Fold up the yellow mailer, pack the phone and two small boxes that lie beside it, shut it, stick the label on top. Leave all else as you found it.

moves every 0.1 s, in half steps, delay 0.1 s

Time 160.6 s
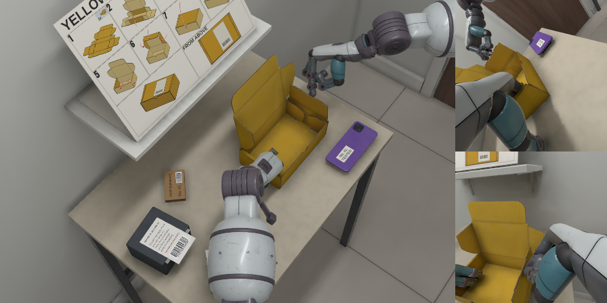C558 R536802485462581454422500563000t530554600i527551650m508554593e692767500 L498830431476594525438504422075t522490653i530396655m506394654e496789289

Li502502500
hold
Ri500499499
hold
R494504502 Li503504501
R483506487506500494500 Li503505501
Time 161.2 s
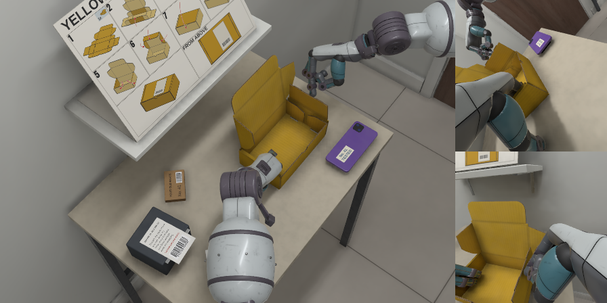C558 R536802485462581454422500563000t530554600i528550649m508554593e692767500 L498830430476594525438505422077t522490653i530393654m506394654e496789289

R468510468515498487500
R458512455522498482500
R455514454523498482500i500499500 L495532497
R461518458525498479500e423470498 L496532499i503505501
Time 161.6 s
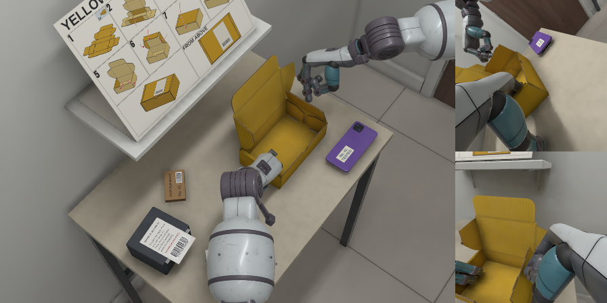C558 R532804480469586461422500562000t530554600i528549649m508554593e684765501 L498830430476594525438505422076t522490653i530393654m506394654e496789289

R467528464528500476500i500499500e420466495
R472534471532500475500 Li503506501
R475540475534500474500
R479546480532500475500
